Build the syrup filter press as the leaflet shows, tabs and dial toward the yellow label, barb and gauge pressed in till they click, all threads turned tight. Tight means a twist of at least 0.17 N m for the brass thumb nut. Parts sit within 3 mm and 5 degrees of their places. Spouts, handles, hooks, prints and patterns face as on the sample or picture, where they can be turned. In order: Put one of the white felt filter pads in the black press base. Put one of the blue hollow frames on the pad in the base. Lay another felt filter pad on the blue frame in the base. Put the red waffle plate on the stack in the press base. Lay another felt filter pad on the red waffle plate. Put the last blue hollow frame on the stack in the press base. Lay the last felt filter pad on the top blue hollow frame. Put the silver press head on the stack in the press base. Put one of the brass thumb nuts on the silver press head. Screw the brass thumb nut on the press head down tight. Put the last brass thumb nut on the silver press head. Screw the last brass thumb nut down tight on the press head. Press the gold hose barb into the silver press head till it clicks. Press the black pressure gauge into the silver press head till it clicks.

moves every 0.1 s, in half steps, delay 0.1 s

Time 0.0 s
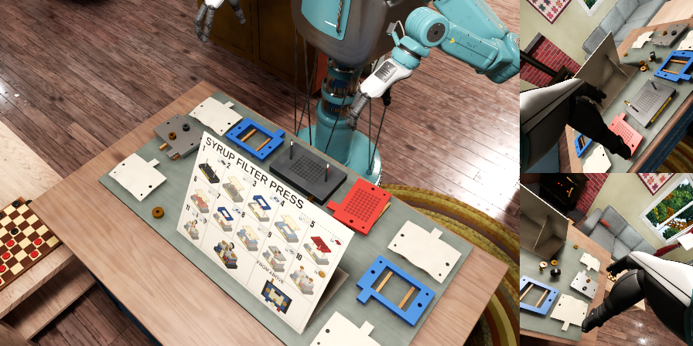C552 R468666494500600500419500442096t515488623i521606624m504606625e451627571 L556686436500600500581500558096t515512623i521394624m504394625e639671463

hold
B499502499
B498509497
B495518494
B492527492
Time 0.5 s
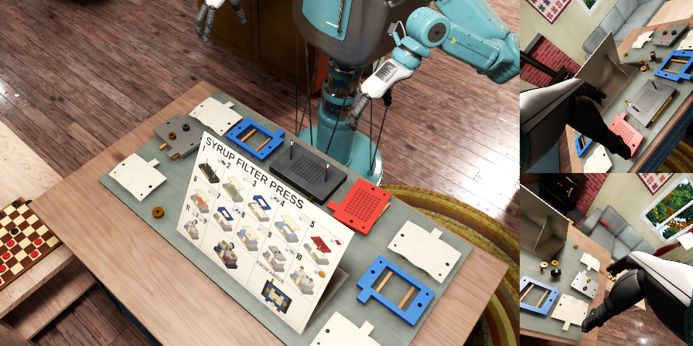C552 R469666493500600500418500442096t515488623i521606624m504606625e453627570 L557686435500600500582500558096t515512623i521394624m504394625e639671462

B490535489
B489543486
B487549484
B485555483
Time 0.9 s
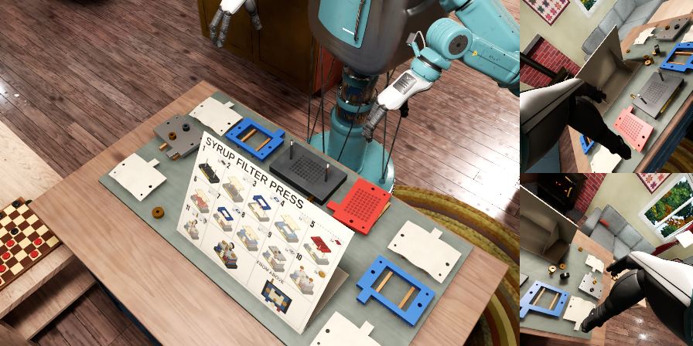C552 R480666485500600500416500445096t515488623i521606624m504606625e465627564 L565686424500600500584500555096t515512623i521394624m504394625e648671450

B484560481
B483563480
B483565479
B483566479
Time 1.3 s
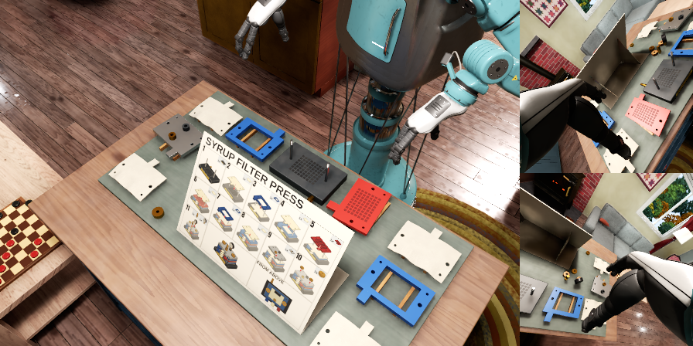C552 R497666472500600500413500450096t515488623i521606624m504606625e485627553 L579686407500600500587500550096t515512623i521394624m504394625e662671428

B483566479
B483564479
B483562480
B484558481
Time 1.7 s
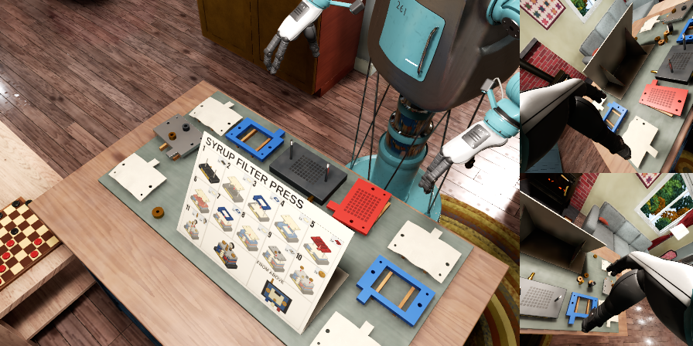C552 R514666458500600500410500456096t515488623i521606624m504606625e507627539 L591686387500600501590500544096t515512623i521394624m504394625e676671403

B486553483
B488547485
B489540487
B491533489
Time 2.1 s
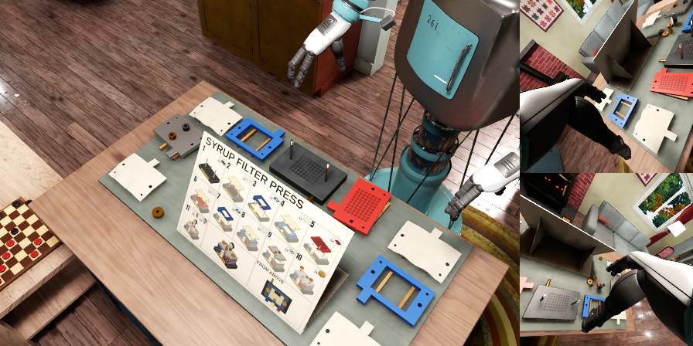C552 R527666445500600500408500461096t515488623i521606624m504606625e525627526 L600687370500600501592500539096t515512623i521394624m504394625e686671381

B493525492
B496516495
B498507498
hold
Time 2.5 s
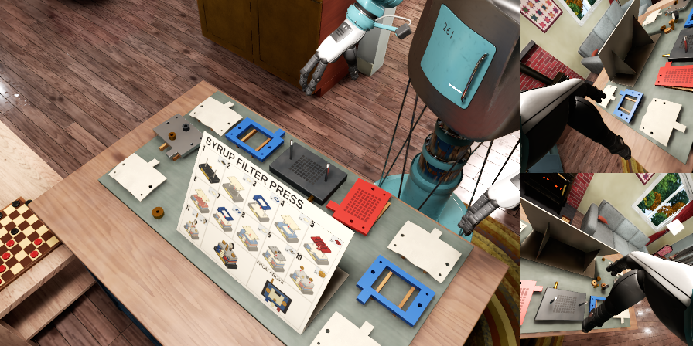C552 R532666439500600500407500463096t515488623i521606624m504606625e533627519 L604687363500600501593500537096t515512623i521394624m504394625e690671371

hold
hold
hold
hold
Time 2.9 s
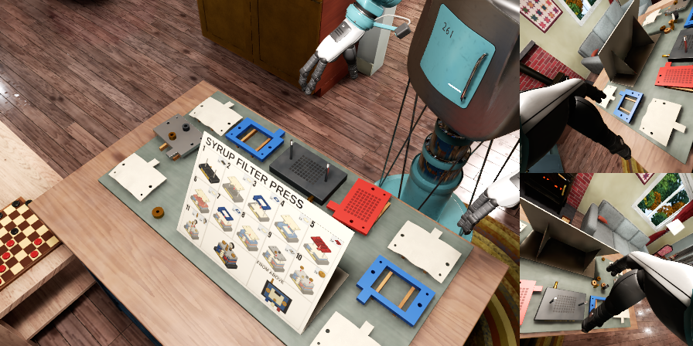C552 R532666440500600500407500463096t515488623i521606624m504606625e534627519 L604686364500600500593500537096t515512623i521394624m504394625e690671371

R500506500e498516498 L500506500
R498516500e496542494 L500516500e492526504
R498532500e494564492 L498532498e486548505
R498542500e492576490 L494546498502500498500e484556503
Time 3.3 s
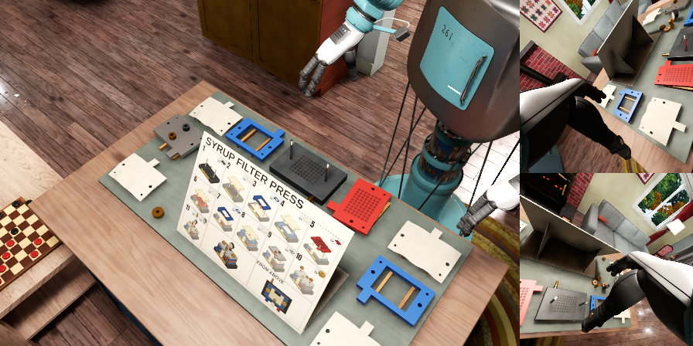C552 R532668440500600500407500463096t515488623i521606624m504606625e533631519 L604689363500600500593500537096t515512623i521394624m504394625e690674371

R500552500e492584488 L494560498502500496500e490552502
R500558498e492584488 L494566496502500494500e494548502
R500554498e492574490 L496562496e496544500
R500548500500500498500e492570490 L494558498502500496500e494542498
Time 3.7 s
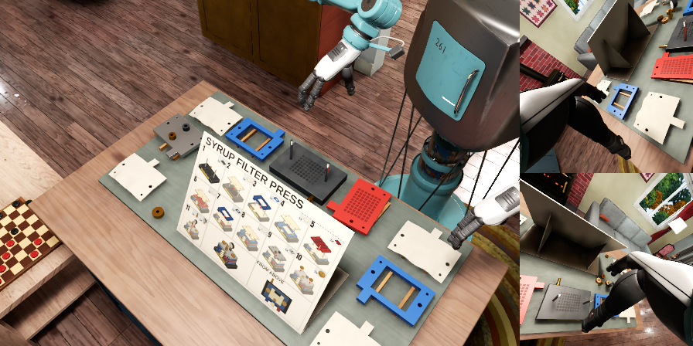C552 R532679440500600500407500463096t515488623i521606624m504606625e532647516 L603702363503600502593496537096t515512623i521394624m504394625e688685372

R500542500e492564490 L494552500e494540496
R500542500e492562488 L494552498500500496500e492540496
R500542500e492562488 L496552498500500496500e492540498
R500544500e492562488 L496552498502500496500e492540498
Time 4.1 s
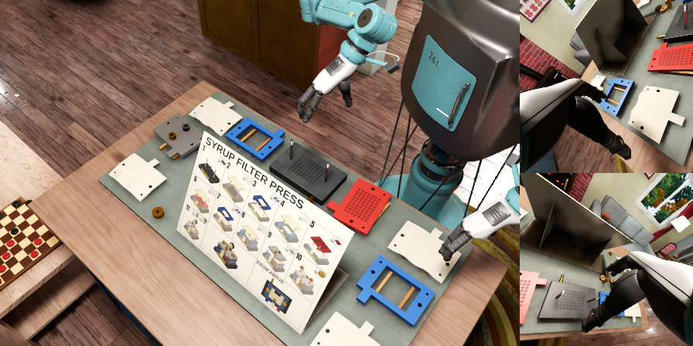C552 R532689440501600500407501463096t515488623i521606624m504606625e530661514 L602713362506600503593494537096t515512623i521394624m504394625e687693371

R500542500e492560488 L496552498502500496500e492540496
R500542500e490560488 L494554498502500496500e492542496
R500544500e488556488 L494556498502500494500e490542496
R500542500e486544491 L494556500e490540496
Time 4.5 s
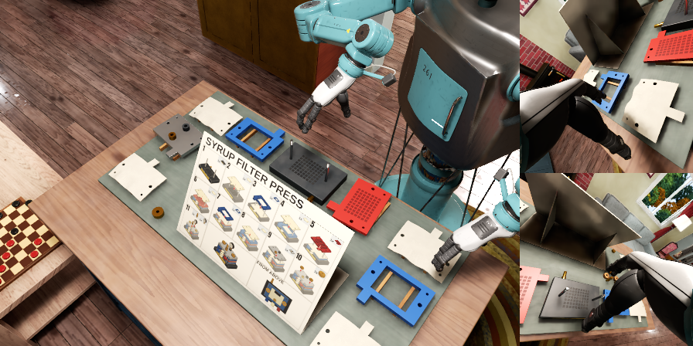C552 R532697440501600500407501463096t515488623i521606624m504606625e528674512 L601724362509600504592490537096t515512623i521394624m504394625e685702371

R500540500e484534493 L494554500502500496500e492540496
R502532500500500502500e482526493 L496546498502500496500e490540494
R502522502e484518493 L498532498e490532494
L498514500500500498500e494516496
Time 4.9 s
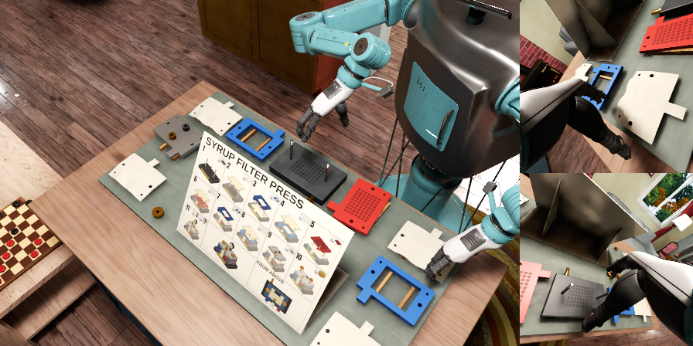C552 R532705440500600500407500463096t515488623i521606624m504606625e525682511 L600735362512599506592487537096t515512623i521394624m504394625e683710370

L500502500
R502498500
hold
hold
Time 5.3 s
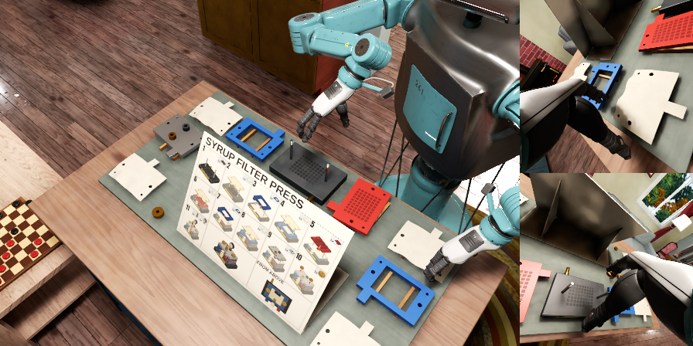C552 R532705440500600500407500463096t515488623i521606624m504606625e524683510 L600735362512599506592486537096t515512623i521394624m504394625e683712369

hold
R490502508500492500500e493492522 L490490496502496500500t500496501i500505501m500505500
R475504517500484500500e486480550 L474476491504490498500t500490501i500510501m500511500
R455506532500472500500e481470585 L453456484508482498500t500490501i500512501m500512500
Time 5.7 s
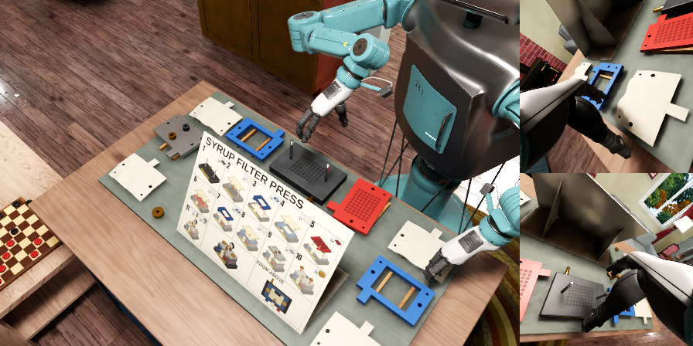C552 R531706441500600500409500459096t515488623i521606624m504606625e523682512 L598734361512599507591486539096t515510624i521398625m504397625e682712368

R440508544500462500500e486482608 L437440480512476498500t500488500i500512500m500512500
R422510557500448500500 L421424473516470499500t500488500i500511500m500512500
R409512569500440498500 L413414471518466501500t500488500i500511500m500512500
R401514574500436500500 L413412469518464501500t500487500i500511500m500512500
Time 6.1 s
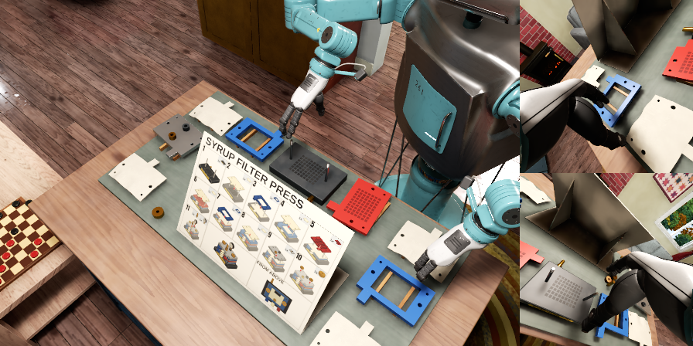C552 R517707450500600500425500434096t515488623i521606624m504606625e521679532 L584721357512598518583480553066t515494624i521413626m504413625e669696353

R403512572500436500500 L417414469518464501500t500489500i500511500m500512500e445296480
R403512570500434500500 L415414467518462503500t500490500i500510500m500510500e434324505
R401512570500434500500 L407414470518464505500t500497500i500506500m500505500e421366517
R407514565500440502500 L405408468516462507500t500498500i500503500m500503500
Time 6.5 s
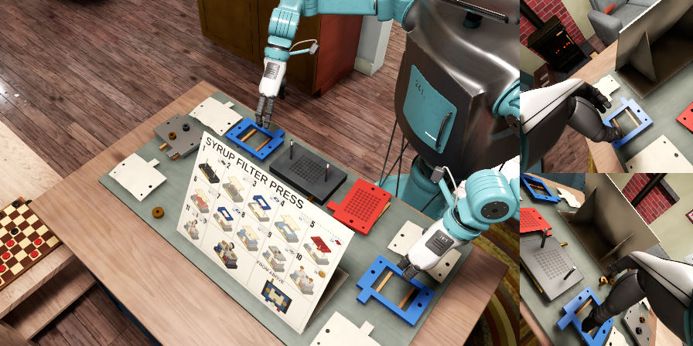C552 R497710465501600501463501407096t515488623i521606624m504606625e524683553 L567702351504594533566472570040t515481624i521427626m504427625e656657347

R420510559498446502500 L407408470518462509500t500497500e417428523
R438508546500454502500 L409410471518462509500t500496499i500504499m500502499e415446525
R449508536502464502500 L409412471516462509500t500499500i500501500m500501500
R465504525502476502500 L415416473514462509500t500499500
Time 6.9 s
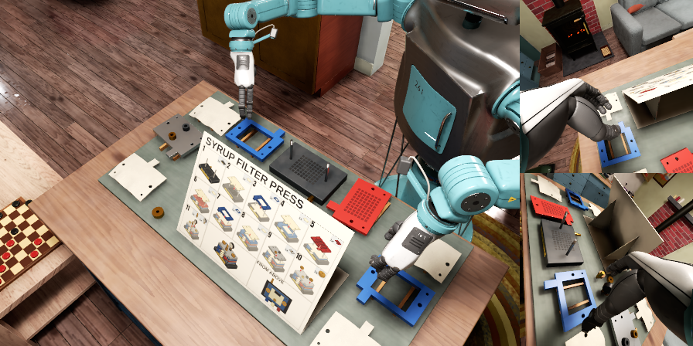C552 R481712477500600500498500400096t515488623i521606624m504606625e524684553 L547683345489589544547465581034t515478624i521430625m504429625e639639352

R477502517500484500500 L423422473514464509500i500498500
R490500508 L435434478512470508500
R496502504 L447448480508476506500
L464464487504484506500
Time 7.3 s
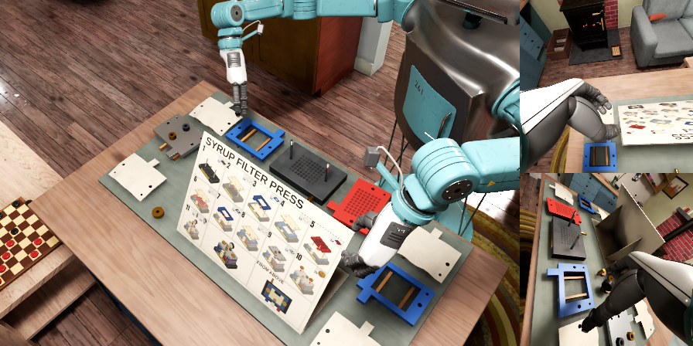C552 R477712480500600500508500400096t515488623i521606624m504606625e523683549 L531668340474584548529459587035t515478624i521429625m504429625e621632359

L478478493502490504500
L490490496502494502500
L496496496
L498498498
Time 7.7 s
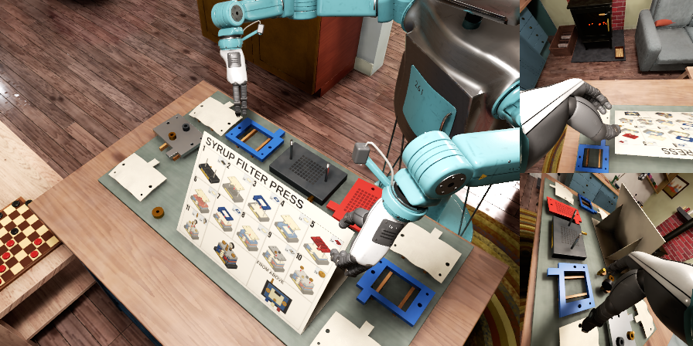C552 R477712480500600500507500400096t515488623i521606624m504606625e523683549 L527663338469582548524458588035t515478624i521428625m504429625e614631362

hold
hold
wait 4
R498500500
hold
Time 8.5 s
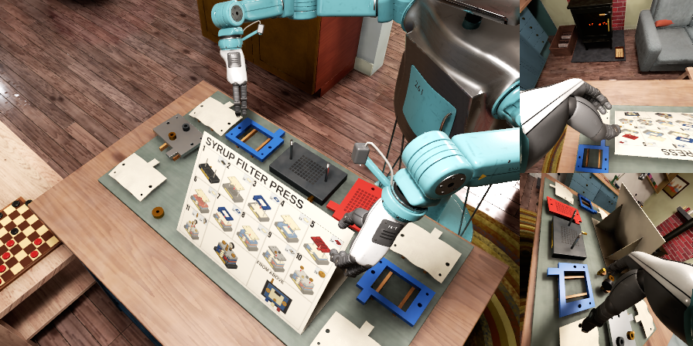C552 R477712480500600500507500400096t515488623i521606624m504606625e523683549 L526663338469582548524458588035t515478624i521428625m504429625e614631362

hold
R500500500
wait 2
L502510498498508498500
L504522496494520496500
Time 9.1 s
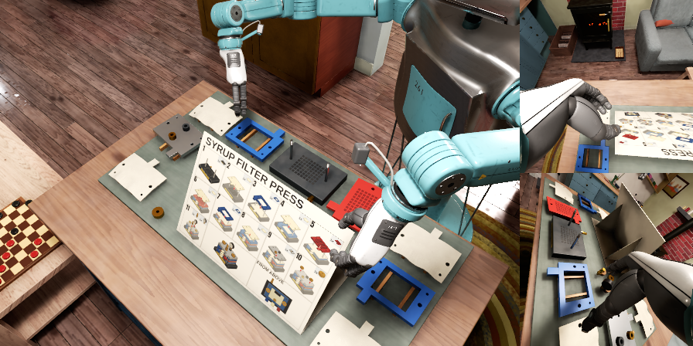C552 R477712480500600500507500400096t515488623i521606624m504606625e523683549 L526663338469582548524458588035t515478624i521428625m504429625e614631362

L508540494490536496500m500499500
L510554492486548493500
L514568491482560493500
L516576491478568493500
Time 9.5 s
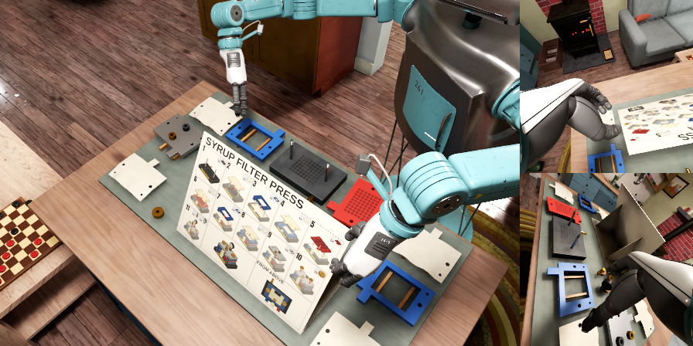C552 R477712480500600500507500400096t515488623i521606624m504606625e523683549 L529673337486587547546464581035t515478624i521428625m504428625e614635360

L520580491476572495500
L520582491476572497500
L520582493476572501500
L522582493476572505500
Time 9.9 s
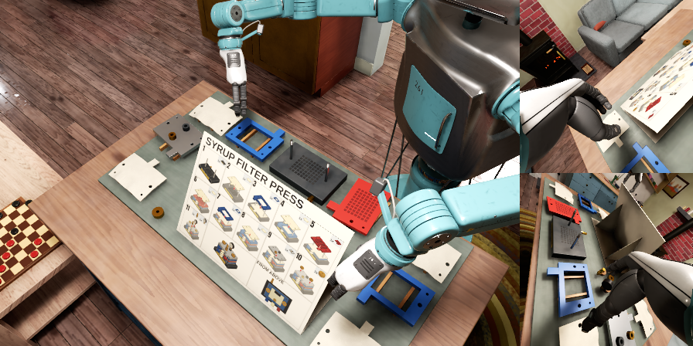C552 R477712480500600500507500400096t515488623i521606624m504606625e523683549 L534690335510594533580473553035t515478624i521428625m504428625e617642355

L524582495478570507500
L524582493478570509500
L526582493480570511500
L526582493479568513500
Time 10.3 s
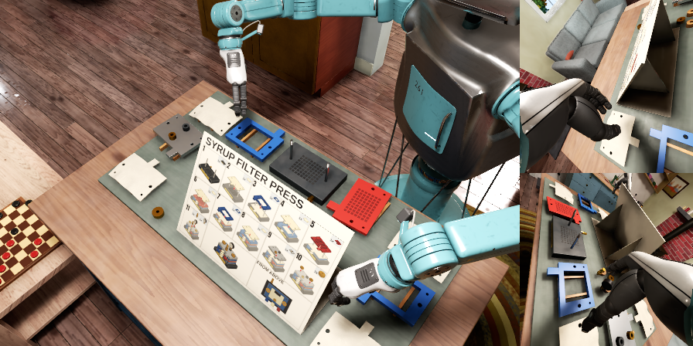C552 R477712480500600500507500400096t515488623i521606624m504606625e523683549 L539707332515598509598484510035t515478624i521428625m504428625e623651349

L528582491481568517500
L528582491485568519500e527544485
L526578491487564520500e518534491
L524570491489556518500e510526494
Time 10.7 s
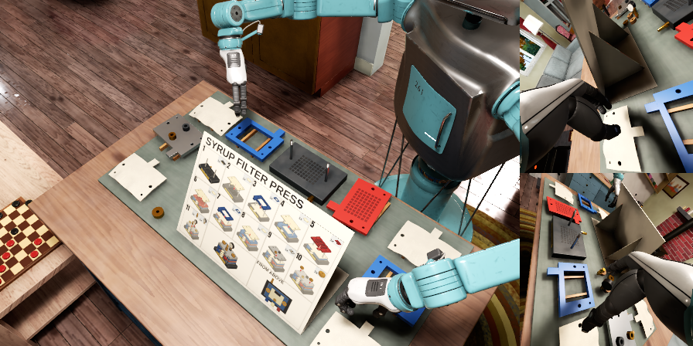C552 R477712480500600500507500400096t515488623i521606624m504606625e523683549 L544724330503600492593494464035t515478624i521428625m504428625e630661345

L520558491491546516500e506526496
L516546493495536514500e502528496
L510530496498526510500e498518498
L506518498498516506500e496506500
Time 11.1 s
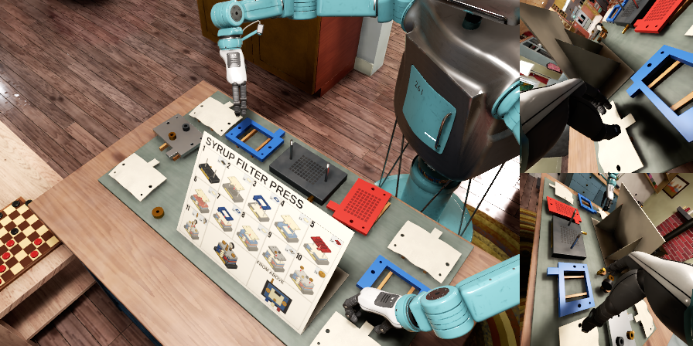C552 R477713480500600500507500400096t515488623i521606624m504606625e523683549 L548735328489599488579501438035t515478624i521428625m504428625e631667344

L502508500498508502500
hold
hold
L500500498
hold
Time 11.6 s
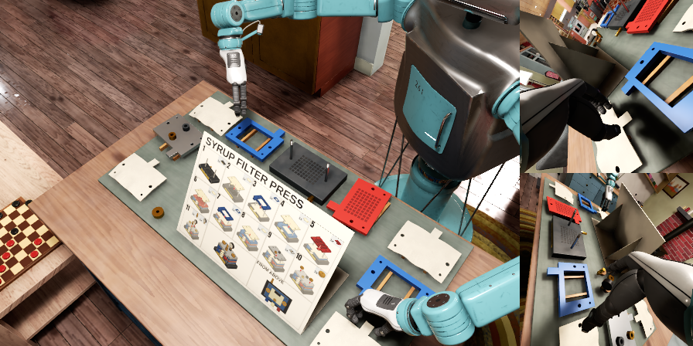C552 R477713480500600500507500400096t515488623i521606624m504606625e523683549 L548737328487598488575502434035t515478624i521428625m504428625e631668344

hold
hold
L508514508
L517528515
L519538515500502500500
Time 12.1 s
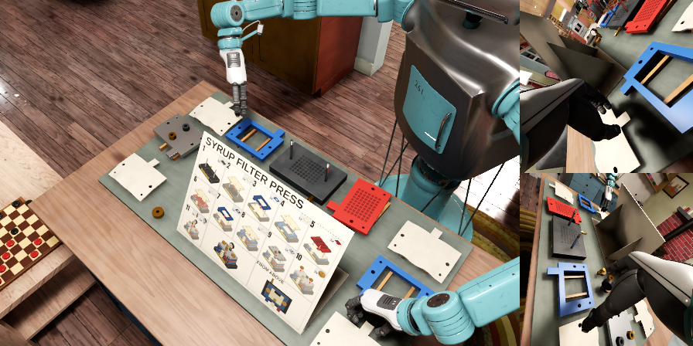C552 R477713480500600500507500400096t515488623i521606624m504606625e523683549 L549739329487598488575502434035t515478624i521428625m504428625e631668344

L514540511
L506536506
L502528502
L500514500
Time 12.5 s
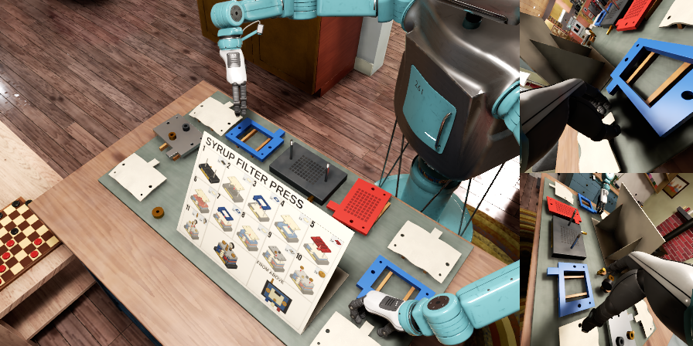C552 R477712480500600500507500400096t515488623i521606624m504606625e523683549 L551746331487598488575502433035t515478624i521428625m504428625e633671344

L500504500
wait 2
L498502498t500498500m500501500
L494500496t500493499i500504500m500502500
Lt501488498i500507499m500504499
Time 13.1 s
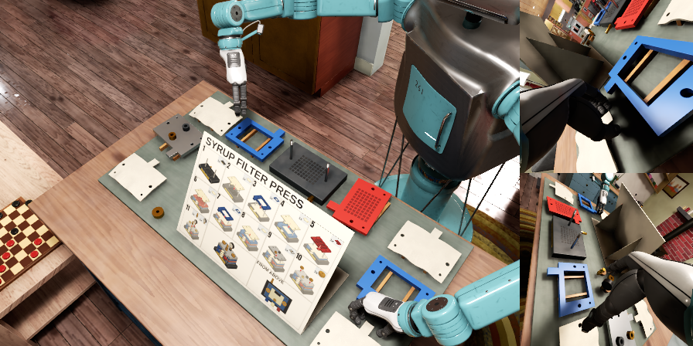C552 R477712480500600500507500400096t515488623i521606624m504606625e523683549 L551747331487598488575502433034t515478624i521429625m504429625e633671344

Lt501487497i500508498m500505498
Lt501490498i500507499m500505499
Lt500495499
Lt500498500i500503500
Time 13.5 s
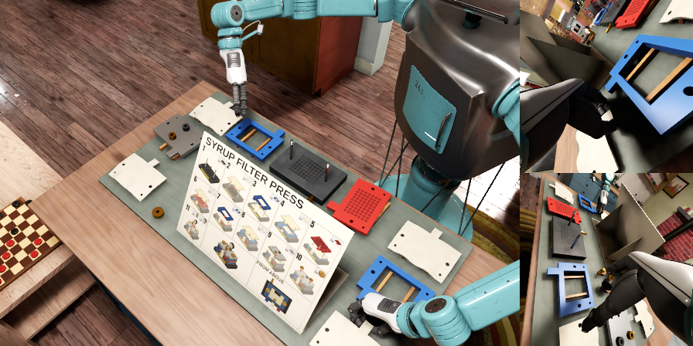C552 R477712480500600500507500400096t515488623i521606624m504606625e523683549 L551747330487598488575502433019t516467623i521434625m504433624e632672344

Lt500497500i500504499m500502500
L500500498t500496499m500502500
Lt500495499i500504499m500502500
Lt500494499m500502500
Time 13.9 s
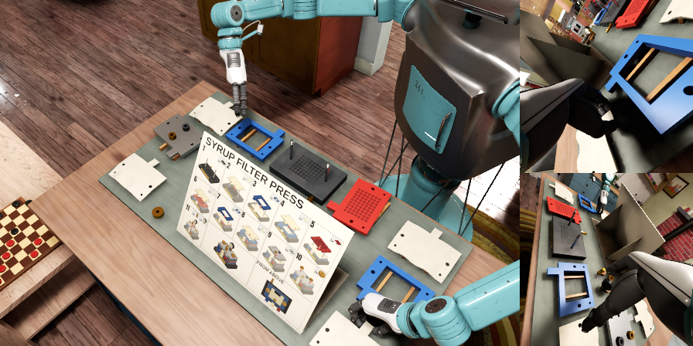C552 R477712480500600500507500400096t515488623i521606624m504606625e523683549 L551747330487598488575502433019t516468623i521435625m504434625e632672344

L500492500
L500476500i499504499m500503499
L500460500t501494498i499505499
L500446500
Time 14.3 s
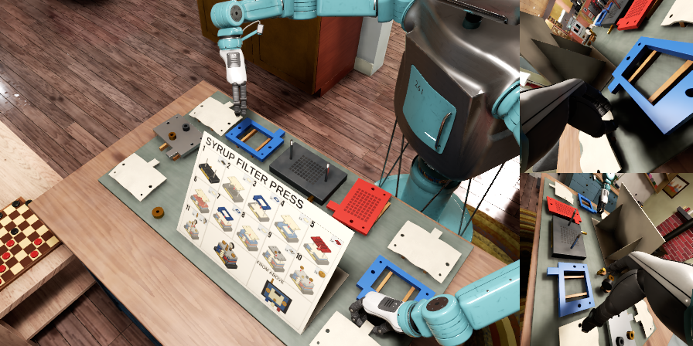C552 R477712480500600500507500400096t515488623i521606624m504606625e523683549 L551744330487598488575502433018t516468624i521435625m504435625e632671344

L500434500
L500424500
L502424500
L504436500
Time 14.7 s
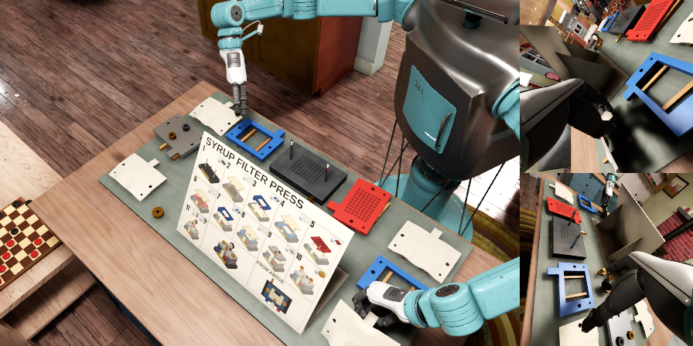C552 R477712480500600500507500400096t515488623i521606624m504606625e523683549 L551730330487598488575502433018t516468623i521436625m504435625e635666344

L518448501
L542456504
L569460521
L592464548498500500500
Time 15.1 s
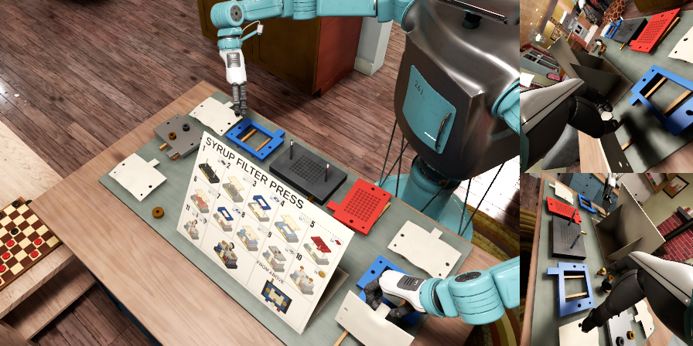C552 R477713480500600500507500400096t515488623i521606624m504606625e523683549 L557719331487598488575502433018t516468623i521436625m504435625e642663344

L595468574
L586472595498500500500t500491498i500506499m500503499
L568482609498500498500t500490497m500504499
L548494616498500498500t501489497i500507498
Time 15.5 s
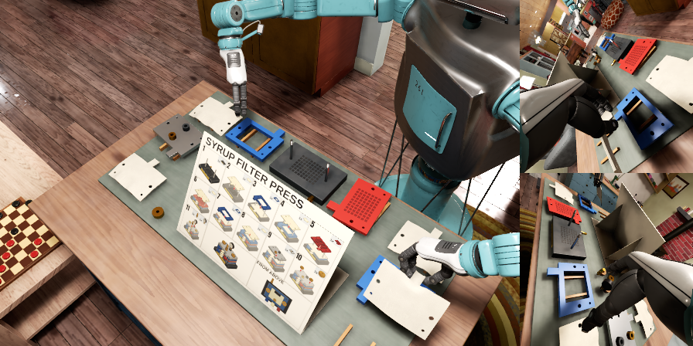C552 R477712480500600500507500400096t515488623i521606624m504606625e523683549 L575713347486598486575501434018t516468623i521436625m504435625e664675347

L528512607
L511530588i500508498
L500534562i500507498m500504499
L497528538
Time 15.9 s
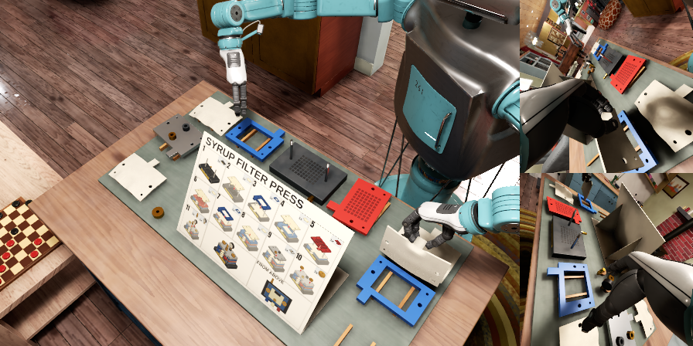C552 R477712480500600500507500400096t515488623i521606624m504606625e523683549 L579716368487598485575500434017t516468623i521436625m504435625e671683350

L497518520t500493499i500505499m500503499
hold
hold
Lt501492498
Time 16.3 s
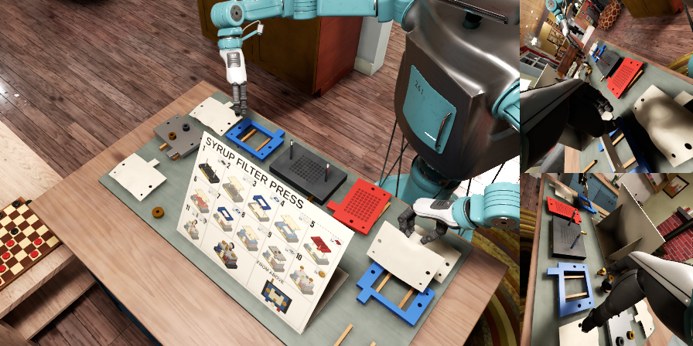C552 R477712480500600500507500400096t515488623i521606624m504606625e523683549 L579719371487598485575500434018t516469624i521436625m504435625e670683350

hold
hold
hold
L500500498e496518502
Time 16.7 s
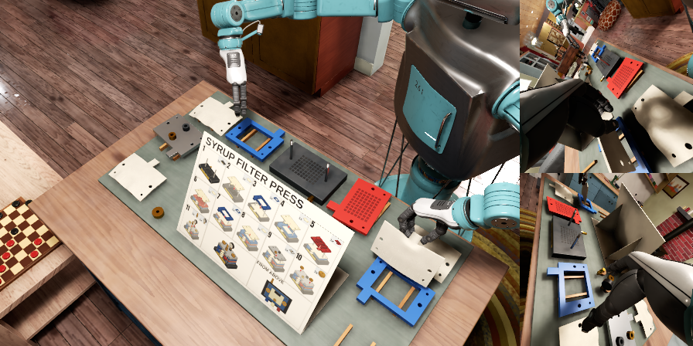C552 R477712480500600500507500400096t515488623i521606624m504606625e523683549 L579719371487598485575500434018t516469624i521436625m504435625e670683350

Le496528502
Le494530502
Le492534504
L500500500e490540506
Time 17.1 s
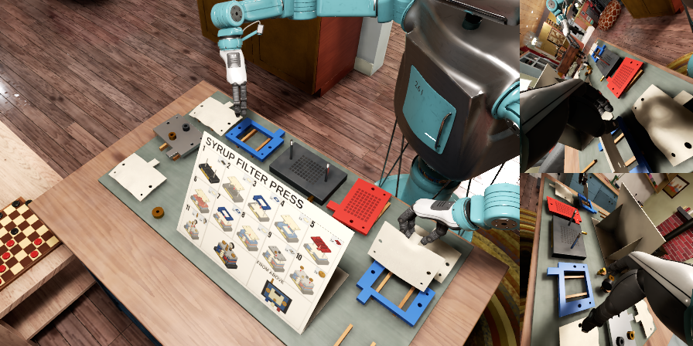C552 R477713480500600500507500400096t515488623i521606624m504606625e523683549 L579719371487598485575500434018t516469624i521436625m504435625e670687350

Le486546507
Le480554509
Le478556511
Le473558513
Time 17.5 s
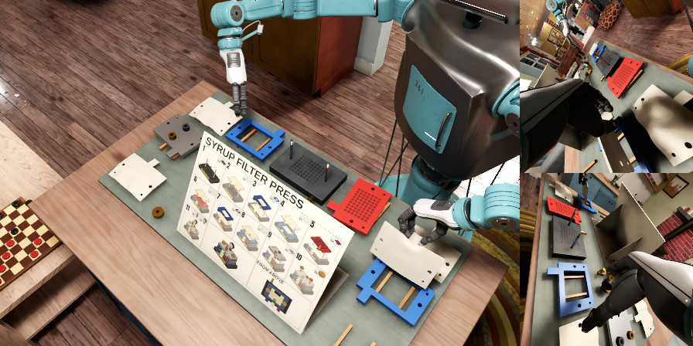C552 R477713480500600500507500400096t515488623i521606624m504606625e523683549 L579719371487598486575500433018t516469624i521436625m504435625e667697352

hold
Le490518504
L500500500498498500500
hold
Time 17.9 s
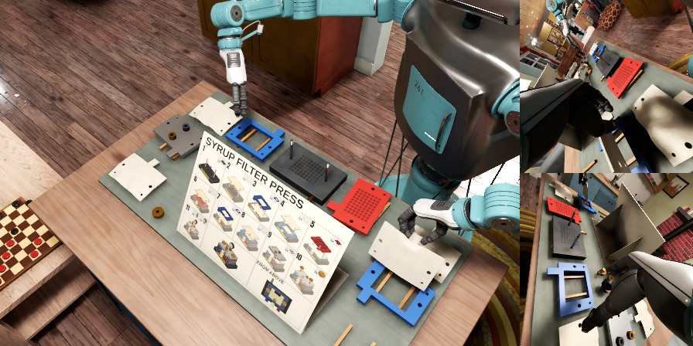C552 R477713480500600500507500400096t515488623i521606624m504606625e523683549 L579719371487598486575500433018t516469624i521436625m504435625e663705354

hold
L490494512498500502500
L477488527
L460482547496502504500
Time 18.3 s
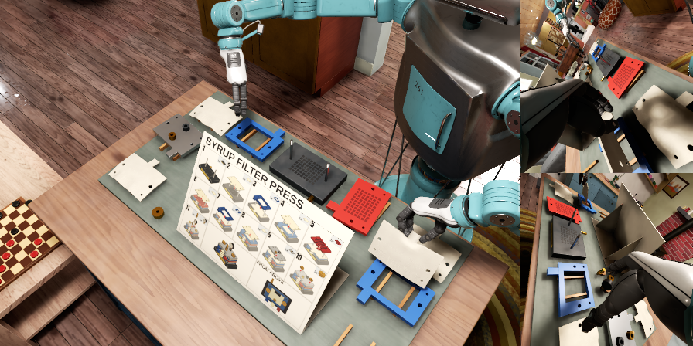C552 R477712480500600500507500400096t515488623i521606624m504606625e523683549 L577718373486598484575500434018t516469624i521436625m504435625e662705353

L452482558496500506500e449460474
L444482564496500506500t501490497m500504499e412508489
L437486574498500506500t501489496i499507498e380544503
L431488581496500504500t501490497i499506498e365540511
